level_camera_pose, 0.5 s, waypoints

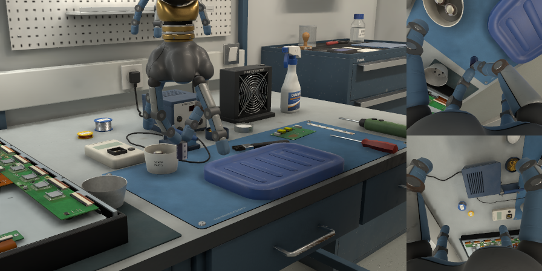R -96 78 1395, 0 100 0, -24 0 -97, 195, tips 0 -110 179, 109 0 179, 0 109 179, -109 0 179. L -44 249 883, 1 100 0, 76 -1 64, 3, tips 0 12 178, 116 0 177, 1 -11 178, -121 0 175. Camera 1168, 0 27 96, 100 1 0
R476519599500600500476500403195t500500500i500500500m500500500r500500500 L489562471501600500576499564003t500500500i500500500m500500500r500500500

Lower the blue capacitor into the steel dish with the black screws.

L453565454500600500576500565000t500491495m499512493
